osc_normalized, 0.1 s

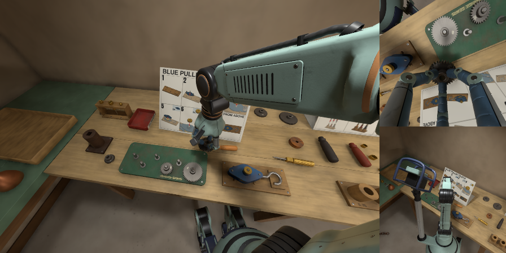R 315 83 136, -1 -1 -100, 96 27 -2, 18, tips 0 -18 145, 15 8 145, -14 8 145. Base. Camera 66 196 557, 62 -12 -78, -19 -98 0

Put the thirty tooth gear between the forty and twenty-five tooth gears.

[-0.015, 0.135, -0.053, 0.006, -0.002, 0.003, 0.95, 0.000, 0.000, 0.000, 0.000, 0.000, 0.000, 0.000, 0.000, 0.000, 0.000, 0.000, 0.000]
